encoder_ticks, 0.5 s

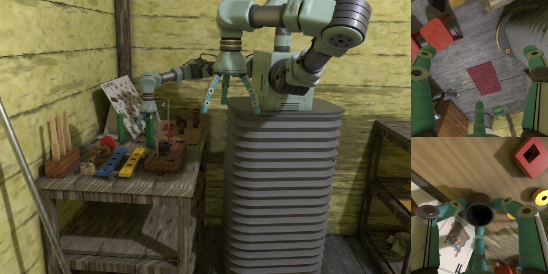R joints 82 46 -93 79 -123 97 87, 563 -330 802, 0 0 -100, -12 99 0, 46, tips 0 -31 146, 27 16 147, -27 16 147. L joints 6 116 13 127 -93 109 -87, 288 391 1069, 0 0 -100, 0 -100 0, 142, tips 0 82 147, 71 -41 147, -71 -41 147. Torso joints 301. Base. Camera 441 1311 1253, -10 -95 -29, -100 9 3
2984,2567,992,2944,646,3149,3039,46,0,-31,146,27,16,147,-27,16,147,2121,3362,2201,3491,991,3289,1061,142,0,82,147,71,-41,147,-71,-41,147,301,0,0,2048

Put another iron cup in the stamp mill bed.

2987,2568,992,2945,646,3152,3039,28,0,-18,142,9,6,139,-9,6,140,2121,3362,2200,3491,991,3290,1062,142,0,82,147,71,-41,147,-71,-41,147,301,0,0,2048
